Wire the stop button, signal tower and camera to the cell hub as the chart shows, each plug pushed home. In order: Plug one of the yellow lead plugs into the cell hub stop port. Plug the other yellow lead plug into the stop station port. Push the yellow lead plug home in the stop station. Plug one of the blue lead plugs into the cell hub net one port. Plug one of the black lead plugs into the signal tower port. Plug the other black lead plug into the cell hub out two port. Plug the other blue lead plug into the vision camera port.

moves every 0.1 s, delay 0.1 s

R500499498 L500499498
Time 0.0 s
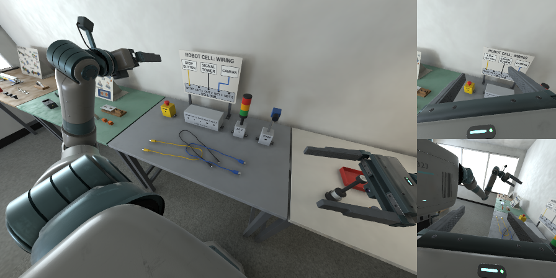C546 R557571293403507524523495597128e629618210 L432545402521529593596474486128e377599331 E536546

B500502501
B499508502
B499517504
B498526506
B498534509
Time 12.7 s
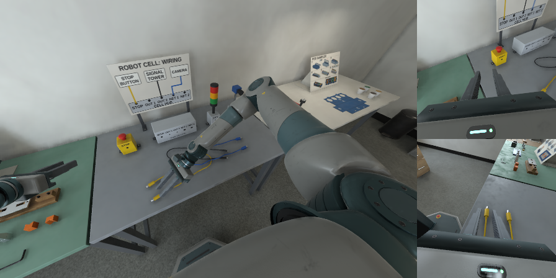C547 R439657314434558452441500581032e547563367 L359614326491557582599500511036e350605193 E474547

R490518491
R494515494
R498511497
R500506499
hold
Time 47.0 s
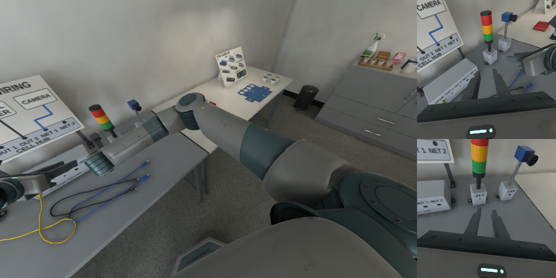C547 R388633361466561571590500543031e485566346 L360614326491557582599500511036e335552195 E474547

hold
hold
hold
hold
R503498500 L503500499
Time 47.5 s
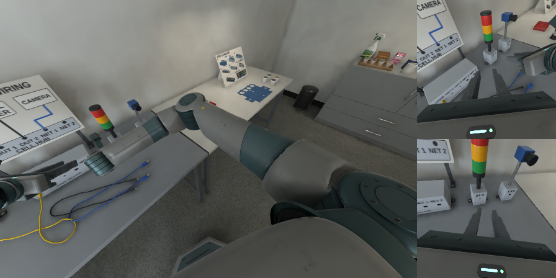C547 R387633361466561571590500543031e485566346 L360614326491557582599500511036e334548197 E474547

R513497502 L509504499
R526496506 L519510498500501500500
R544494510 L533518494500506500500e499507511
R558493513 L545523491500511500500
R567492514500499500500 L552525488500517500500
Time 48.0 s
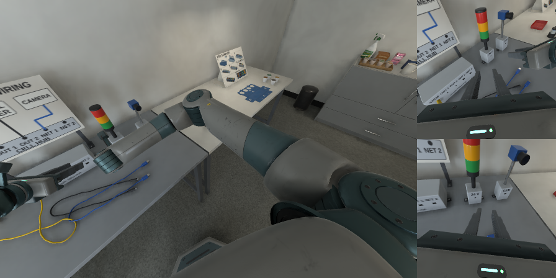C547 R396632364466561572590500543031e491565350 L366618325493557582600500508036e334549199 E474547

R571492513500499500503 L552523487500521500500
R572492513500498500500 L550522488500523500500
R572492513501498500500 L547521490500524500500
R572493513501497500500 L544522493499524500500
R572493513 L540522496499524500500
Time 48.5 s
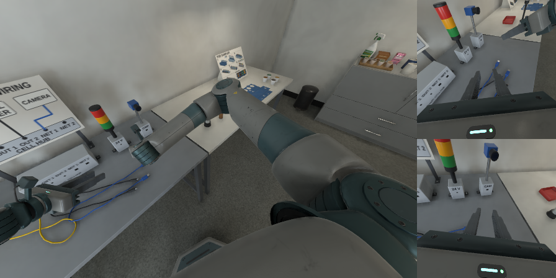C547 R423629369463560571589500546034e514561362 L386628321517557580598500479036e334553201 E474547

R572493513500497500500e572485515 L536522500499524500500
R572492513500497500500 L532522503500524500500
R572492513500497500500 L527522507500524500500
R572492514501497500500 L522523511500524500500
R571492515501497500500 L517523514499524500500
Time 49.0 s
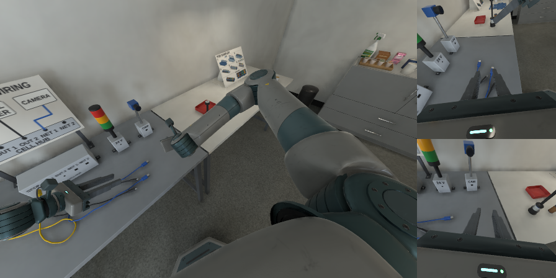C547 R452626374460560569587500550034e544556368 L398637321542557570586500448036e334551211 E474547

R570492516501497500500 L513525515499524501500
R570491517500497500500 L510528517499522501500
R570491518500497500500e589485477 L508532516499518501500
R569491519500497501500e590486470 L507531513500512500500
R568491520501497501500 L506526508500506500500
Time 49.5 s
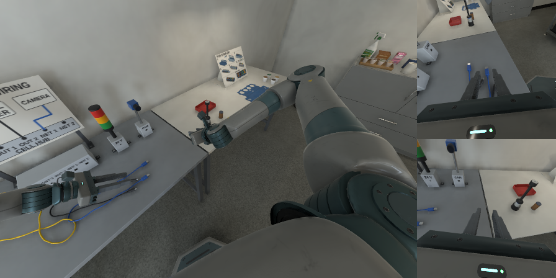C547 R480623381457559568584500554034e579551363 L403648328561558554566500425036e336549233 E474547

R568491521501496501500 L504516504
R567491522501496500500 L502508501
R567491524501496500500e579501444
R567490525501496500500e571505441
R567490526501496501500e565506439
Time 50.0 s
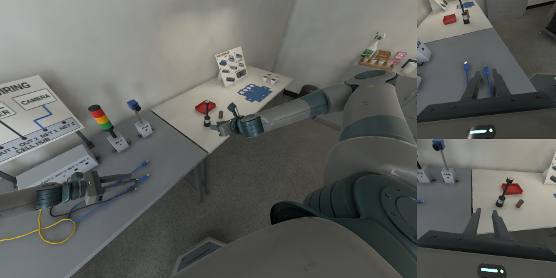C547 R506620391453558566581500558034e614548345 L404654330563558551563500423036e338555239 E474547

R566490526e555506440
R566490526501497501500e546507443
R566490526
R565490525500498500500
R561490522
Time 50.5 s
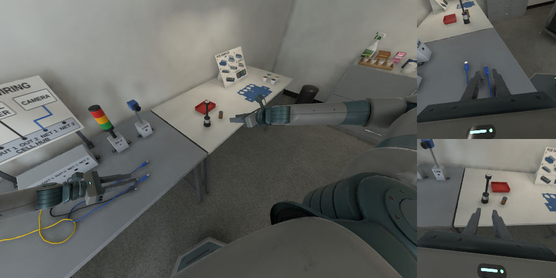C547 R533617401450558564579500562034e636551321 L404654330563558552564500423036e338555239 E474547

R551491517
R539493512501500500500
R524495507
hold
hold
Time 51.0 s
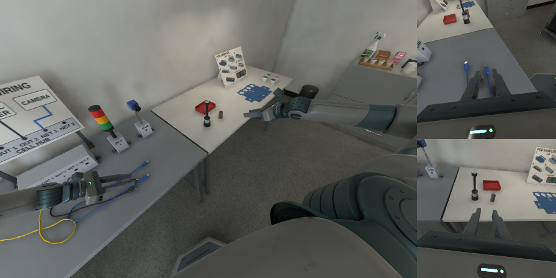C547 R550614408449557564578500562034e644553308 L404654330563558552564500423036e337555239 E474547

hold
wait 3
R499499498
R498499497 L499499499
hold
R499499498
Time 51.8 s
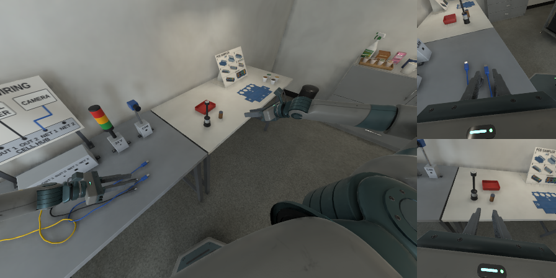C547 R551614408449557564578500562034e644553307 L404654330563558552564500423036e338555239 E474547

hold
hold
L502501501500500500497
L506502504500499500500
L512505508500497500500
L516507512500495500500
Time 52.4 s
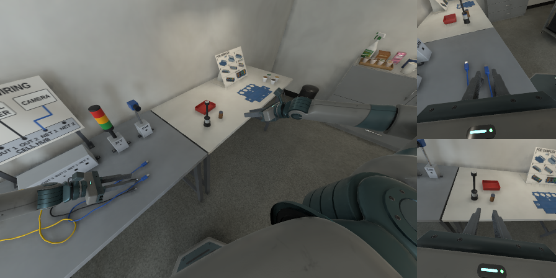C547 R551614408449557564578500562034e644553307 L404654330563558552564500423033e338556239 E474547

L519511514500495500500
L519514515500495500500
L516517512501496500497
L511518509501497500497
L506516504
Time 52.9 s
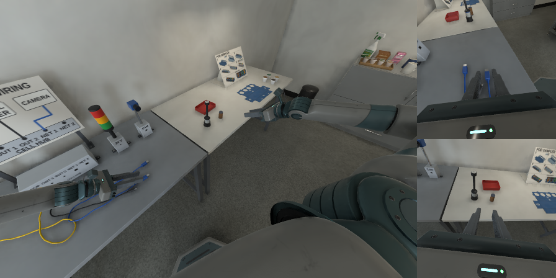C547 R550614408449557564578500562034e644553307 L411659336559559555568500427030e340563243 E474547

L503512501
L501507499
hold
hold
L499500499500500500470
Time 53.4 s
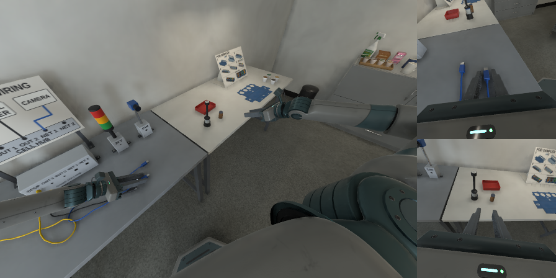C547 R551614408449557564578500562034e644553307 L413664337559558556569500428030e341569244 E474547

hold
hold
hold
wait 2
L497489499
L492478499500499500500
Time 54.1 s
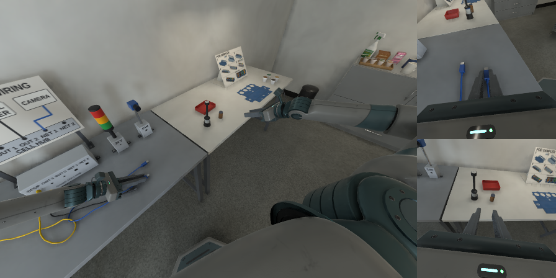C547 R550614408449557564578500562034e644553307 L412664337559558556569500428015e341569244 E474547

L480465501500493500500
L469461502500486500500
L462464503500480500500
L461471503500477500500
L462477502500475500500
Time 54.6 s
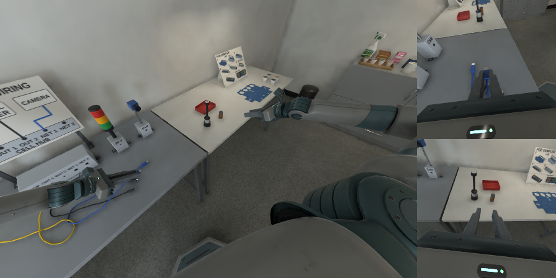C547 R550614408449557564578500562034e644553307 L404653338551559563577500437015e337560237 E474547

L462480502500474500500e494515463
L462482501500474500500e496519465
L461482500501474500500e498521468
L461483499501474500500
L461484499501474500500
